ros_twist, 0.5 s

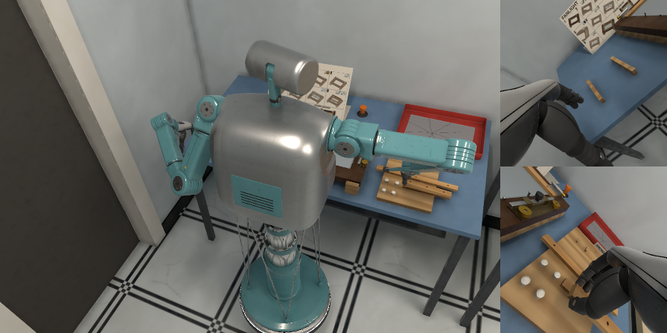R 309 -429 124, 1 -5 -100, 100 1 1, 19, tips 15 29 124, 20 62 126, 4 63 125. L 151 490 196, 0 0 -100, -100 0 0, 96, tips 15 12 123, 21 -106 124, 4 -106 125. Base. Camera -910 -423 1401, 60 35 -72, 41 -91 -9

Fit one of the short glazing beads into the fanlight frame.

right_twist: {linear: {x: 0.020, y: 0.079, z: 0.040}, angular: {x: 0.00, y: 0.01, z: 0.63}}
right_gripper: {position: 0.004}
right_thumb: {thumb_x: 0.000, thumb_y: 0.000, thumb_z: 0.000}
right_index: {index_x: 0.000, index_y: 0.000, index_z: 0.000}
right_middle: {middle_x: 0.000, middle_y: 0.000, middle_z: 0.000}
left_twist: {linear: {x: 0.000, y: 0.000, z: 0.000}, angular: {x: 0.00, y: 0.00, z: 0.00}}
left_gripper: {position: 0.096}
left_thumb: {thumb_x: 0.000, thumb_y: 0.000, thumb_z: 0.000}
left_index: {index_x: 0.000, index_y: 0.000, index_z: 0.000}
left_middle: {middle_x: 0.000, middle_y: 0.000, middle_z: 0.000}
cmd_vel: {linear: {x: 0.000, y: 0.000}, angular: {z: 0.000}}
